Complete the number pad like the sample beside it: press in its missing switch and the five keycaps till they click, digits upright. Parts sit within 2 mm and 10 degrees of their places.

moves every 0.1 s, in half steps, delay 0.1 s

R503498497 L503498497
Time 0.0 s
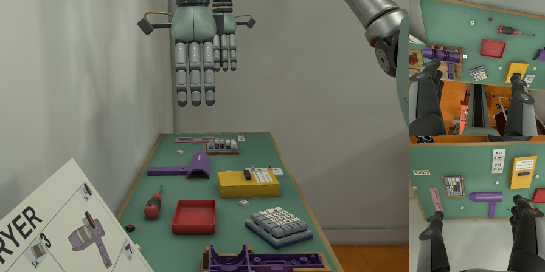C515 R510523563501600500503500400126t500425645i523574647m500574647r477574647e587448562 L491524437499600500497500600126t500576645i523426647m500426647r477426647e563455406

B501501504
B502504514
B505508527
B507511541
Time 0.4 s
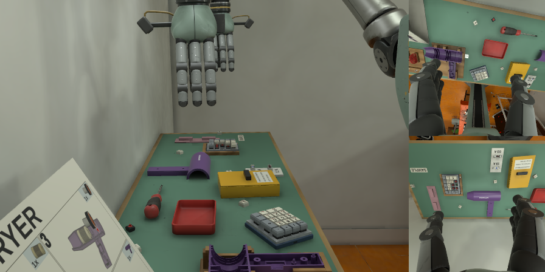C515 R509523561501600500504500400126t500425645i523574647m500574647r477574647e585448560 L491524434499600500495500600126t500576645i523426647m500426647r477426647e564455404

R499496491 B509514552
B510517562
B511520567
L506498500 B512521572
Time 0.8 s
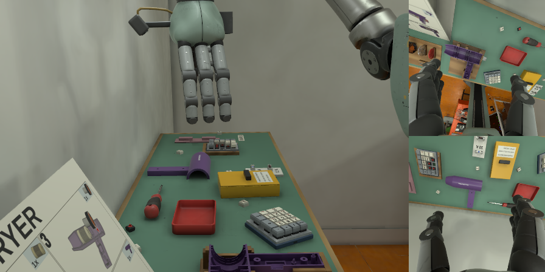C515 R488523528501600500522500402126t500425645i523574647m500574647r477574647e567448544 L494524400499600500478500597126t500576645i523426647m500426647r477426647e569455387

B512521575
B512521575
B511520570
B510518565
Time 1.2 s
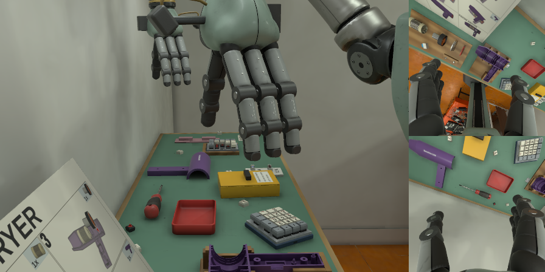C515 R472523482501600500543500410126t500425645i523574647m500574647r477574647e546448516 L506524358499600500457500590126t500576645i523426647m500426647r477426647e583455363

B509515555
B507512545
B506510534
B503506520
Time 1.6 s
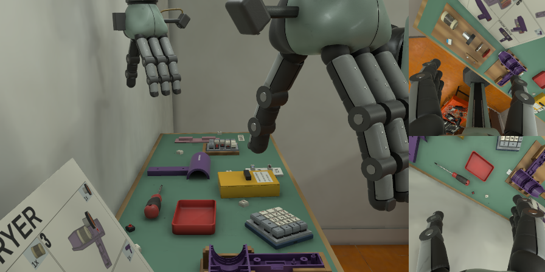C515 R468523451501600501556500417126t500425645i523574647m500574647r477574647e534448491 L520524333499600500444500583126t500576645i523426647m500426647r477426647e597454346

hold
hold
hold
hold
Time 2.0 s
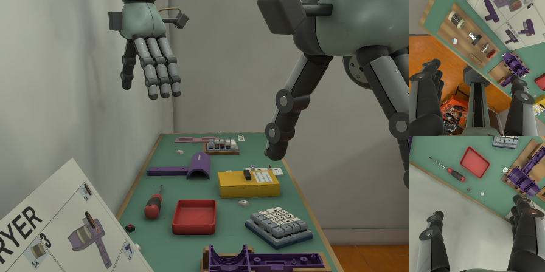C515 R468523443501600501559500419126t500425645i523574647m500574647r477574647e532448485 L523524328499600500441500581126t500576645i523426647m500426647r477426647e600455343

hold
hold
hold
hold
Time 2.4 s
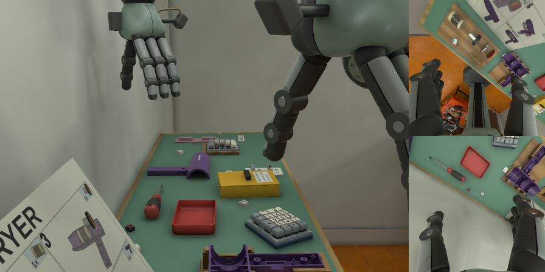C515 R468523443501600500558500419126t500425645i523574647m500574647r477574647e532448485 L523524328499600500441500581126t500576645i523426647m500426647r477426647e600455344

hold
hold
Ri500501500r500501500
Ri500507497r500507497
Ri500516492r500516492
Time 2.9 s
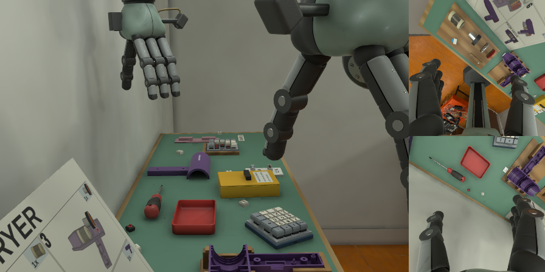C515 R468523444501600500558500419126t500425645i523574647m500574647r477574647e532448485 L523524328499600499441500581126t500576645i523426647m500426647r477426647e600455344

Ri500518490r500518490
Ri500520487r500520487
Ri500515490r500515490
Ri500510492r500510492
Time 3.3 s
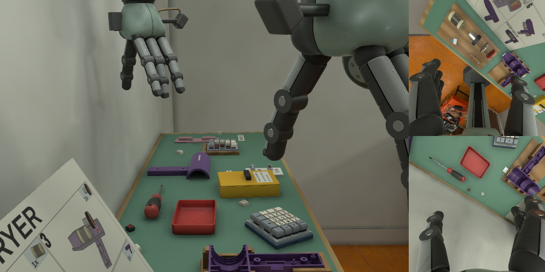C515 R468523444501600500558500419126t500425645i523592637m500574647r477592637e532448485 L523524328499600499441500581126t500576645i523426647m500426647r477426647e600455344

Ri500505496r500505496
Ri500502498r500502498
R503500499t500503500m500498500
R502504501t500506500m500494500
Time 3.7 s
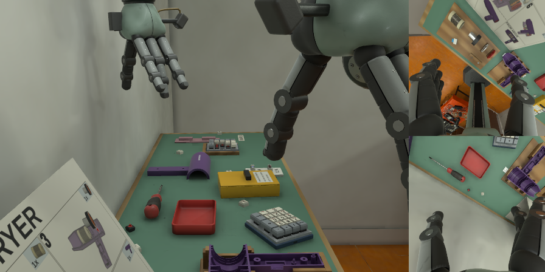C515 R468523444501600500558500419126t500424645i523601631m500574647r477601631e532448485 L523524328499600500441500581126t500576645i523426647m500426647r477426647e600455344

R502512501499500502500t500509500m500491500
R499520502t500510500m500490500
R496528505t500510500m500490500
R496538505t500508500m500490500
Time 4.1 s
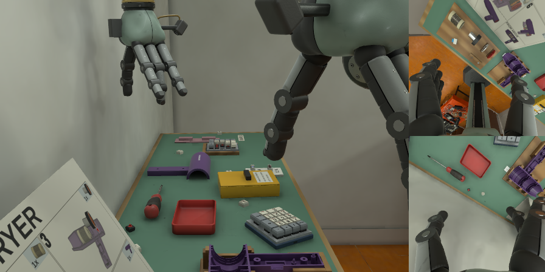C515 R467526444500600500558500419111t500434645i523601631m500563647r477601631e531449487 L523524328499600500441500581126t500576645i523426647m500426647r477426647e600455344

R494546504500502500500t500507499m500489499
R494550506t500506499m500489499
R494552506t500506500m500489500
R494552506t500507500m500489500
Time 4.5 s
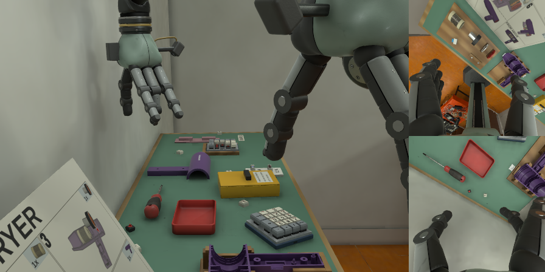C515 R465536445500600500558500418092t500442645i523601631m500552646r477601631e527453490 L523524328499600500441500581126t500576645i523426647m500426647r477426647e600455344

R494550504t500508500m500489500
R496552505500502500500t500509500m500488500r500502498
R496550505t500509500i500502498m500488500
R496552505t500509500m500488500
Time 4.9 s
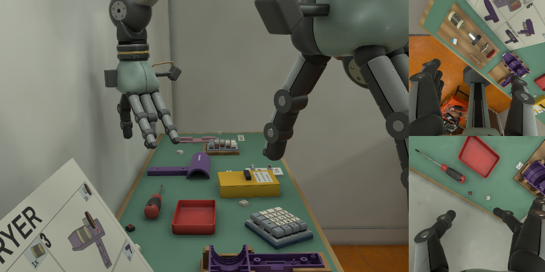C515 R463549447501600500557500418069t500450645i523601631m500537646r477600631e523459492 L523524328499600499441500581126t500576645i523426647m500426647r477426647e600455343

R498552506499502502500t500509500m500488500
R500552506t500509500m500495500
R500552506t500509500m500495500
R498552506t500510500m500497500
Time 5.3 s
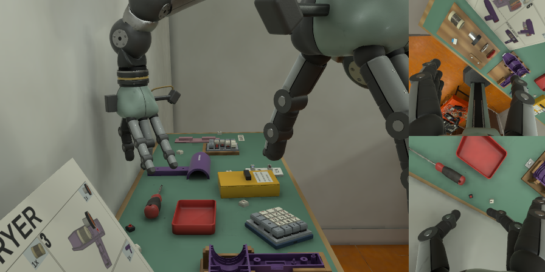C515 R462561448500600500556500417048t500460645i523600631m500526646r477600631e520464494 L523524328499600499441500581126t500576645i523426647m500426647r477426647e600455343

R498550506500502500500t500511499
R496552505t500509500m500499500
R496552505499502502500t500511497i500501499m500482494r500501499
R494552504496502505500t500501500i500503498m500499500r500503498
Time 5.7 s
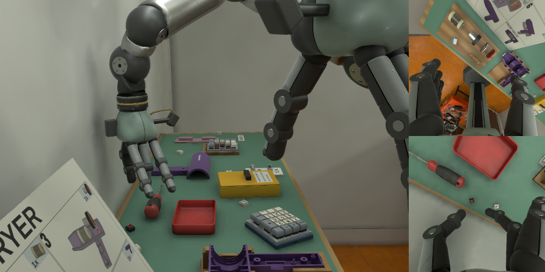C515 R461573449500600500555500417035t500470645i523600632m500523646r477600632e516470494 L523524328499600499441500581126t500576645i523426647m500426647r477426647e600455343

R494548506492500510500t500502500m500502501
R495546507490500516500t500501501
R494538504489500519500
R490532503486500521500t500502500
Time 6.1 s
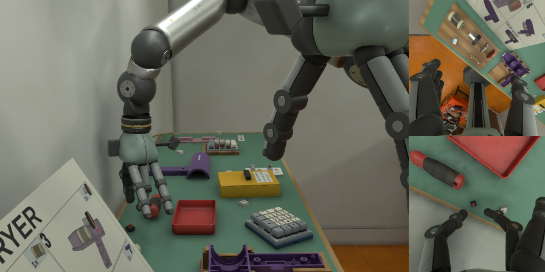C515 R459583450494600496555500416030t500473645i523602630m500521646r477602630e515476499 L523524328499600500441500581126t500576645i523426647m500426647r477426647e600455343

R489524502487502519500m500501500
R493514502490502516500
R496508501494500511500
R496502499
